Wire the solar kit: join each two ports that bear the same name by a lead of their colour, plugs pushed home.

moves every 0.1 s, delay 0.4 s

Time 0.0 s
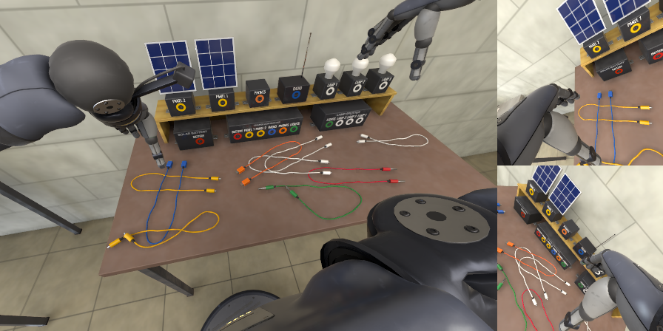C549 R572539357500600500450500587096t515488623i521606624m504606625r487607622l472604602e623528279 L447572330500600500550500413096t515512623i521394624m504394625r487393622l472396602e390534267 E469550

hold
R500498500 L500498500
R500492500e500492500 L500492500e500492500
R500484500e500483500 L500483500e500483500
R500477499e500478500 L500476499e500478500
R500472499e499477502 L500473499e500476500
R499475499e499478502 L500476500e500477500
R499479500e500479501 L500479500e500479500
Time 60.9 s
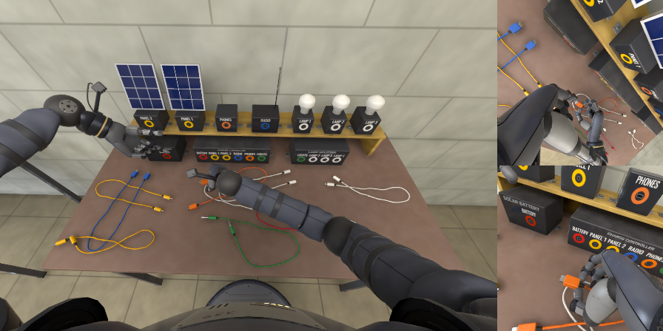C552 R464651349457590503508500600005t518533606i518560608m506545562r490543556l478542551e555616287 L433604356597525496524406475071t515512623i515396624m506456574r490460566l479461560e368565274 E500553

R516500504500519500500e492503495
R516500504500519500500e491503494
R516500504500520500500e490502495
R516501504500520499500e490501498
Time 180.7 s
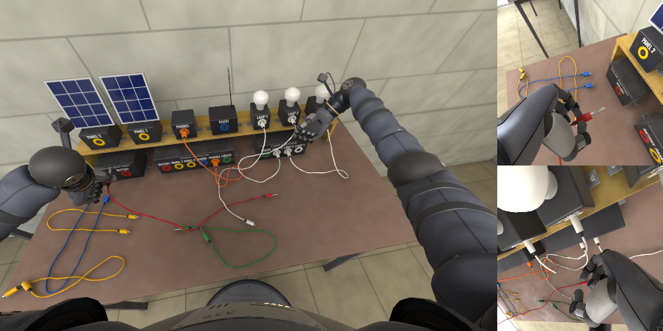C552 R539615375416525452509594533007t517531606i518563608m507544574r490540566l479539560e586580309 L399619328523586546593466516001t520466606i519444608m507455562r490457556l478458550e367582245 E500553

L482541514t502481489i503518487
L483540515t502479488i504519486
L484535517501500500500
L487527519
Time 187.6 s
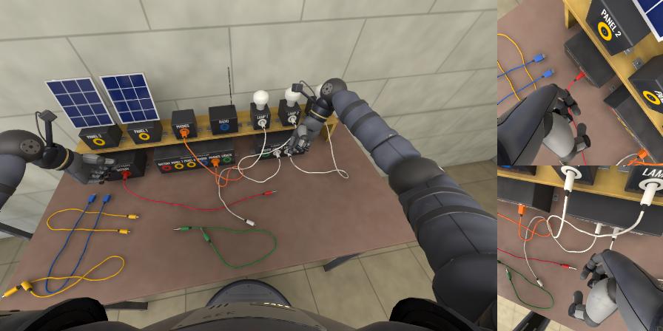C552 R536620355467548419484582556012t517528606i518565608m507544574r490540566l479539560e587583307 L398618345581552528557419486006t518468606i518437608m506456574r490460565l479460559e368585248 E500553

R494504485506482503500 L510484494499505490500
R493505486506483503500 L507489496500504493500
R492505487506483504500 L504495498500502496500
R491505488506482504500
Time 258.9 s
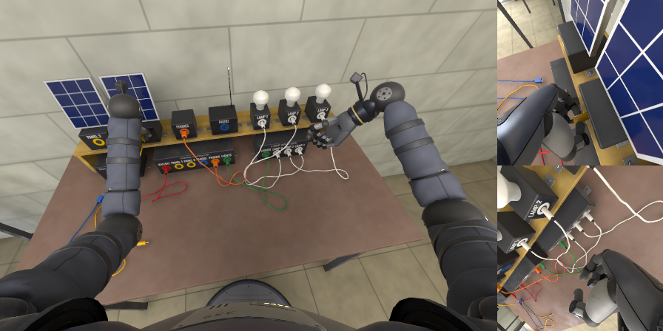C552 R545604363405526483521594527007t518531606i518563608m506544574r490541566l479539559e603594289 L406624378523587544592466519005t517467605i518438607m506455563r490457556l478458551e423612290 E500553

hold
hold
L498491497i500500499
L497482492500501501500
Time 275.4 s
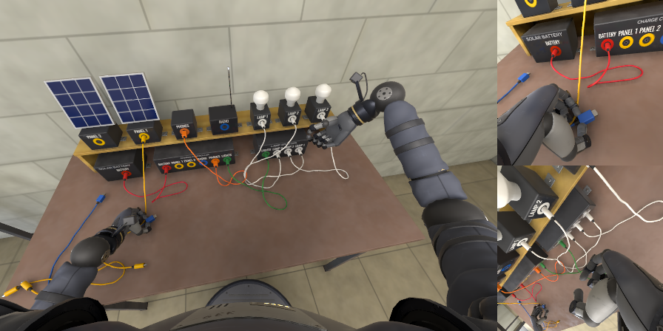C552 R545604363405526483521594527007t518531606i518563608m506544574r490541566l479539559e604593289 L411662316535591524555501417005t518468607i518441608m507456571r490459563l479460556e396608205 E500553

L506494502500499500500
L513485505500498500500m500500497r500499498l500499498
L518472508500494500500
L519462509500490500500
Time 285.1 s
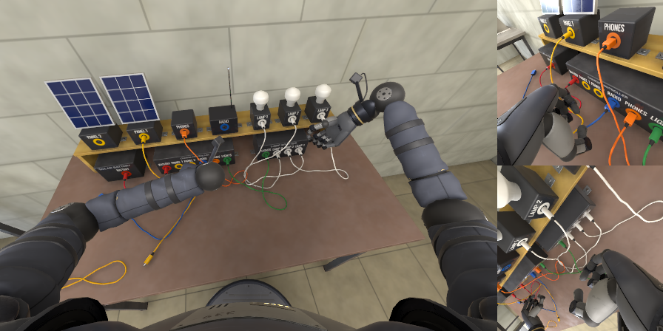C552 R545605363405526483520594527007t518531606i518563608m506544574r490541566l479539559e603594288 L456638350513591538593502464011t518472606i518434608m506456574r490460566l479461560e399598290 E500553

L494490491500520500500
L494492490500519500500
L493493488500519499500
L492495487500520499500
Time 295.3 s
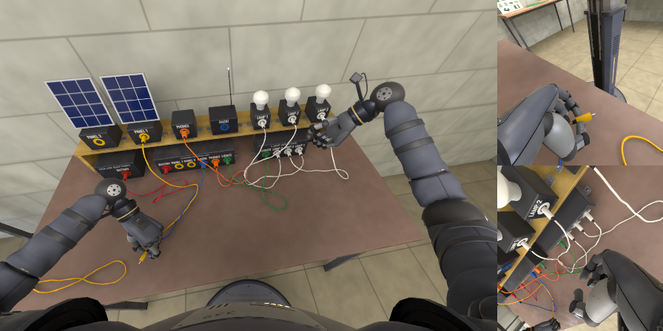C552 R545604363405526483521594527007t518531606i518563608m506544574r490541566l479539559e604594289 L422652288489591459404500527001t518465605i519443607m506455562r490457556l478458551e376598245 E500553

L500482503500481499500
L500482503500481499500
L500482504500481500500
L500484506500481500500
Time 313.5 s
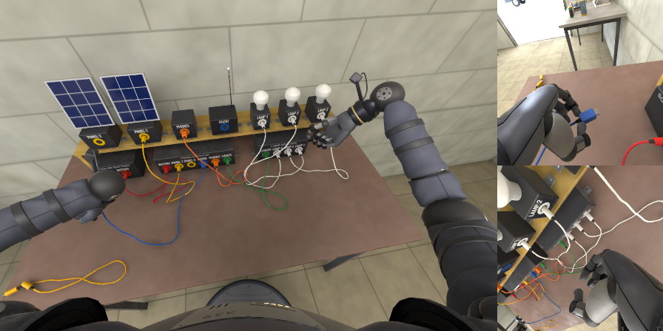C552 R545604363405526483521594527007t518531606i518563608m506544574r490541566l479539559e603594289 L385638322483591539591500541004t518467606i518440608m507455562r490457556l478458551e366575257 E500553

L544500499500519500500
L544500499500519500500m500501501
L544500499500519500500e511515513
L544500500500519500500e512514514
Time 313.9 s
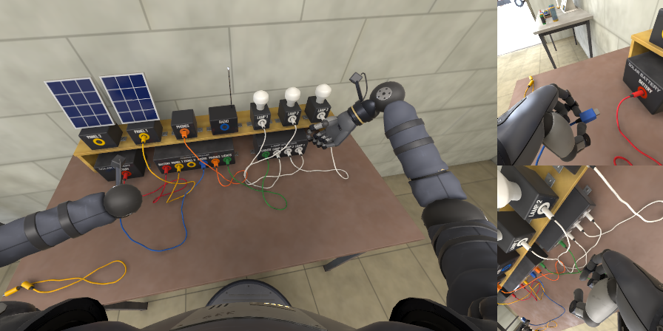C552 R545604363405526483521594527007t518531606i518563608m506544574r490541566l479539559e603593289 L401637321493591542598500518005t518467606i518440608m507454562r490456555l478457550e368580258 E500553

L544500500500519499500e514515513
L545500499500519499500e515516513
L544500499500519500500e516516514
L544500500500519500500e517514515
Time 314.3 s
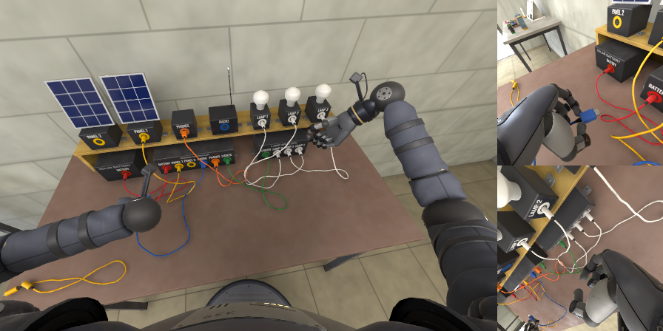C552 R545604363405526483521594527007t518531606i518563608m506544574r490541566l479539559e604593289 L423637320506591542599500486004t518467606i519440608m507455562r490456555l478457550e374588264 E500553

L544500500500519500500e518513515
L544500499500519499500e518512515
L544500499500519499500e519511516
L544500499500519500500e520510517
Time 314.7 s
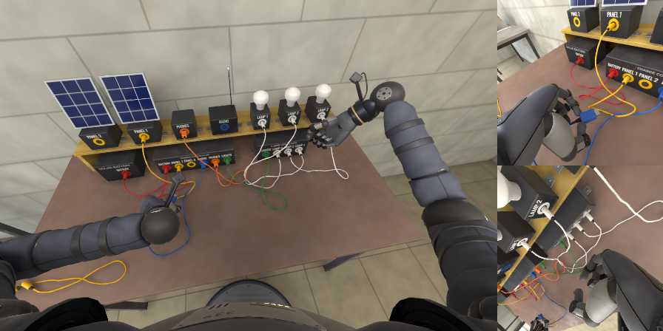C552 R545604363405526483521594527007t518531606i518563608m506544574r490541566l479539559e603593289 L440637320516591539592500462004t518467606i519440608m507455562r490456555l478457550e379594269 E500553

L545500500500519500500e521509517
L544500500500519500500e521507516
L543502500500519499500e519506515
L541506499500519499500e517504513
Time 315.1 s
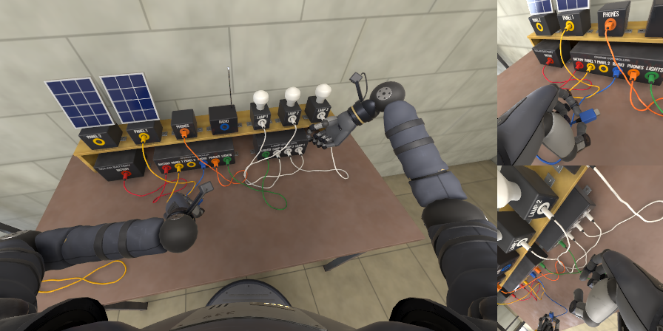C552 R545604363405526483521594527007t518531606i518563608m506544574r490541566l479539559e604593289 L462637319527591532576500435004t518467606i519440608m507455562r490456555l478457550e389600277 E500553

L536512499500519500500t500492495i501510494r500500501l500501501e513503510
L532519498500519500500t500490494i501512493e509502506
L527528498500519499500t500488493i502514491e504501503
L523533498500518499500t501485491i504516490l501500500e501501501
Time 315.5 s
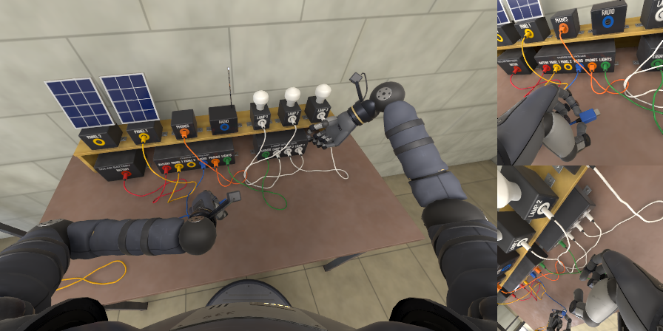C552 R545604363405526483521594527007t518531606i518563608m506544574r490541566l479539559e603594289 L481639319535591523554500416004t518467606i519440608m507455562r490456555l478457550e398603284 E500553

L517534498500516500500t501483490i504518488e501501499
L513531498500513500500t501481488i504519486e501501499
L507524498500509499500i504519487
L503517499500505499500
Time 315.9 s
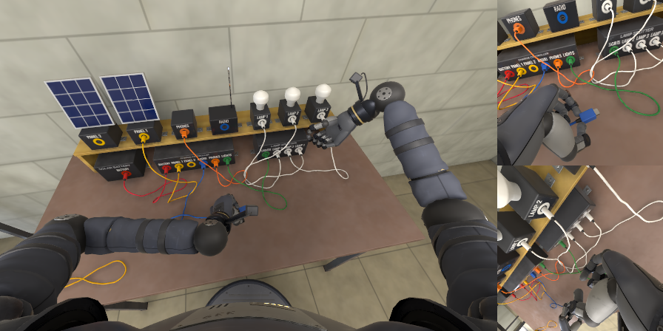C552 R545604363405526483521594527007t518531606i518563608m506544574r490541566l479539559e603593289 L493648317540591513532500405004t518467606i519440608m507455562r490456556l478458551e401604286 E500553

L500511500500502500500t501482489i504518488
L500507500t501487492i503515491m500499499r500500499
L500503500t500491495i502511494l500499499
L500501500t500493495i502509495
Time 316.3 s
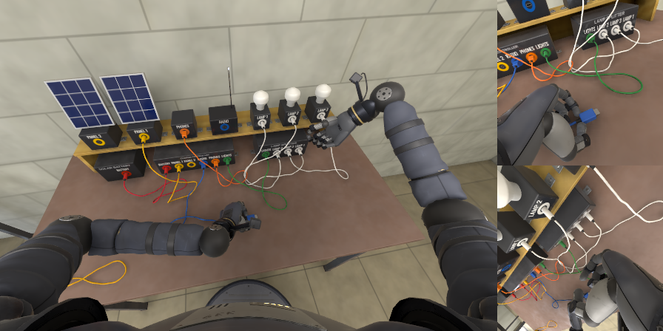C552 R545604363405526483521594527007t518531606i518563608m506544574r490541566l479539559e603594289 L498660316542591506515500401004t518467606i518440608m507455562r490456556l478458551e402605286 E500553

hold
Lm500501501l500501501
hold
hold
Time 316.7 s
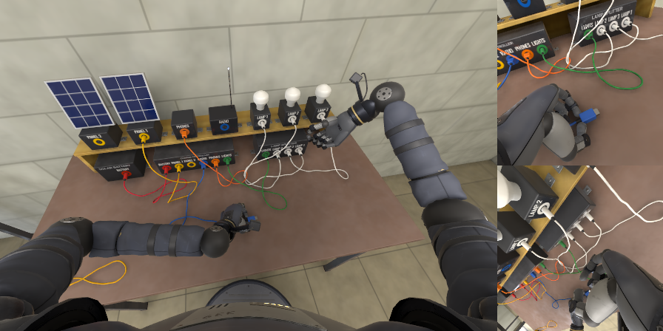C552 R545604363405526483521594527007t518531606i518563608m506544574r490541566l479539559e603594289 L498663316542591506514500401005t518467606i518440608m507454561r490456555l478457550e402605285 E500553

hold
L499500500
hold
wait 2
Lt500496498i501505497
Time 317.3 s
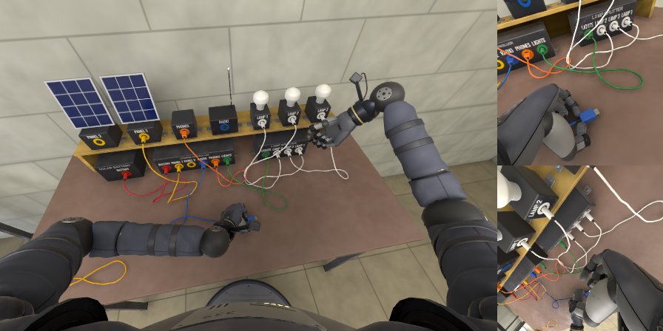C552 R545604363405526483521594527007t518531606i518563608m506544574r490541566l479539559e603594289 L498663316542591506514500401004t518467606i518440608m507455562r490456555l478458551e402606285 E500553

Lt500499500i500501500
Lt500501500i500499500
Lt500503500i500497500
Lt500505501i500496499
Lt499507500i499493500m500501502r500501502l500500501
Lt499505500m500501506r500501504l501501504
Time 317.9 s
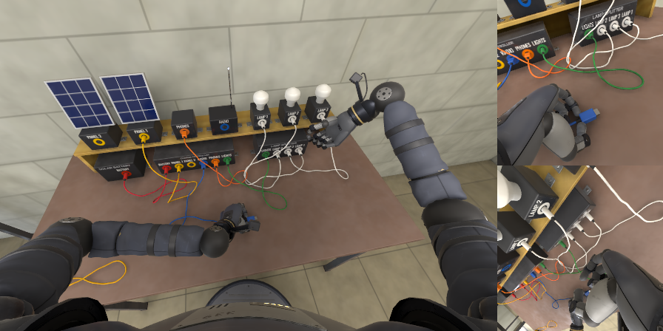C552 R545604363405526483521594527007t518531606i518563608m506544574r490541566l479539559e603594289 L498663317542591506514500401004t518467606i518440608m507455562r490456555l478458551e402605285 E500553

Lr500502507l501503504
Lm500500506r500501504l501501504
Lm500500506
L500496499r500500502l500500502
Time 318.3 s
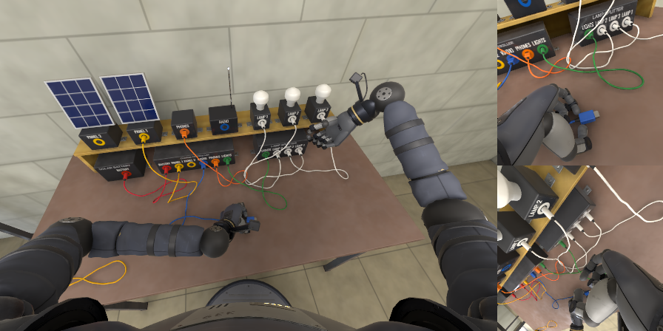C552 R545604363405526483521594527007t518531606i518563608m506544574r490541566l479539559e603594289 L498663317542591506514500401012t518473607i518435608m507456563r490457556l478458551e402605285 E500553

L500490499500501500500m500500503l500500502
L497484500
L492480500r500500502l500500502e491490504
L491482499e490490503
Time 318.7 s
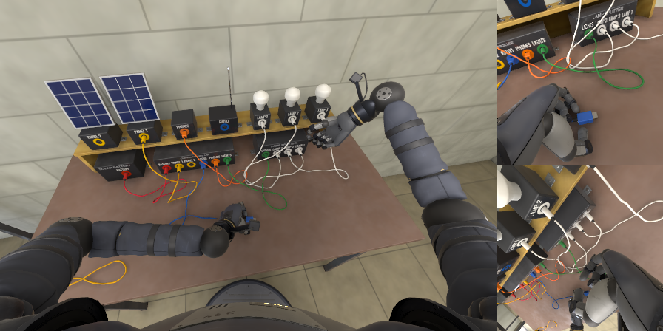C552 R545604363405526483521594527007t518531606i518563608m506544574r490541566l479539559e603594289 L498662316542591506514500401016t517475607i517432608m507457572r490458561l478460556e402605285 E500553

hold
L499498500r500501501l501501501
hold
Lr500501501
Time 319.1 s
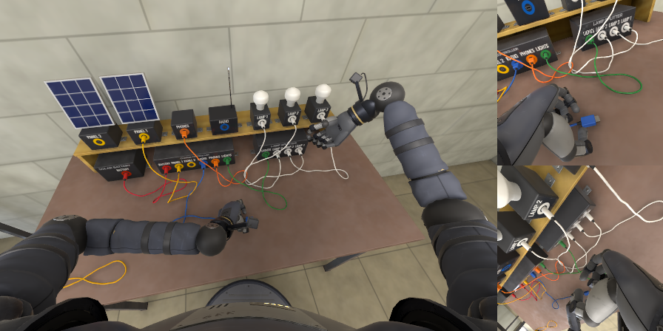C552 R545604363405526483521594527007t518531606i518563608m506544574r490541566l479539559e603594289 L496655316542591506513500401016t517475607i517432608m507457574r490459564l478460559e398602286 E500553

L499498501500501500500
L498494502500505500500
L497492503500509500500
L496492505500513500500
L497497505500513500500
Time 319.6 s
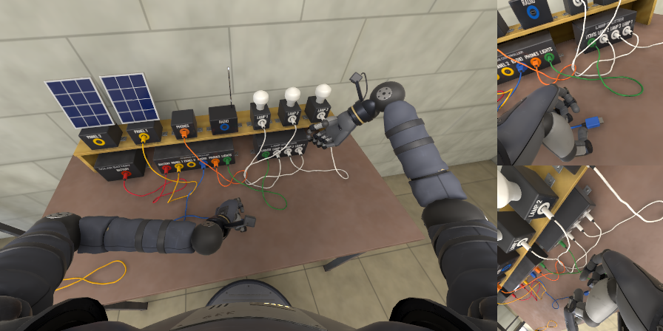C552 R545604363405526483521594527007t518531606i518563608m506544574r490541566l479539559e603593289 L495654316542591506513500401016t517475607i517432608m507457574r490460566l479461560e398602286 E500553

L498507503500510500500
L499512500499506500500
hold
hold
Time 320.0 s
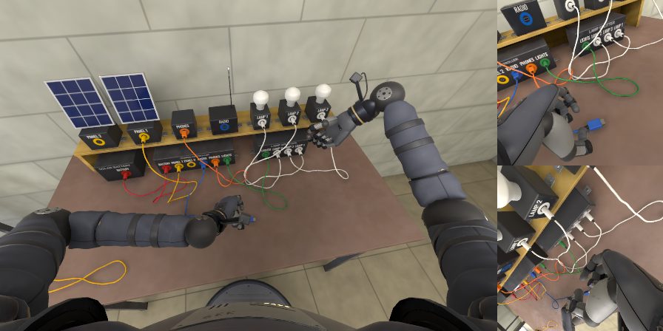C552 R545604363405526483521594527007t518531606i518563608m506544574r490541566l479539559e603593289 L494651318542591500499500400016t517475607i517432608m507457574r490460566l479461560e393595288 E500553

L500500500
hold
L501503500
L503507499501498499500e505505500
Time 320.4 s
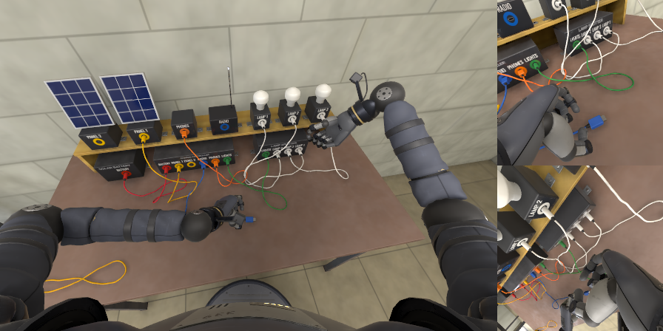C552 R545604363405526483521594527007t518531606i518563608m506544574r490541566l479539559e603593289 L494654318542591496491499400016t517475607i517432608m507457574r490460566l479461560e392595287 E500553

L505512498501496499500
L506516498500495500500
L506516499500495500500
L504512499
L502508500
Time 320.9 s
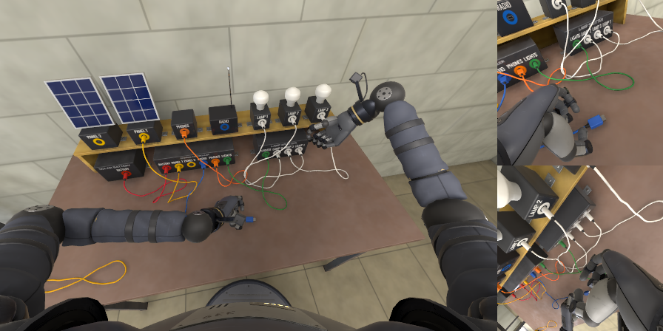C552 R545604363405526483521594527007t518531606i518563608m506544574r490541566l479539559e604593289 L494656318542591497492500400016t517475607i517432608m507457574r490460566l479461560e393595287 E500553

L501505500
hold
L500502500
Lt500497500i500504500
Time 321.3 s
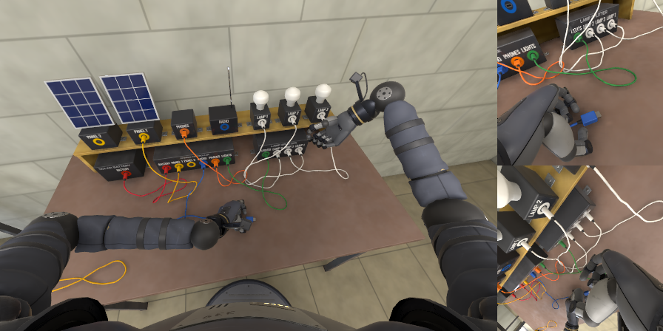C552 R545604363405526483521594527007t518531606i518563608m506544574r490541566l479539559e603593289 L496662317543590499498500400016t517475607i517432608m507457574r490460566l479461560e397601285 E500553

Lt500495500i500505500
Li500505500
Li501505500
Lt500498500i501505500
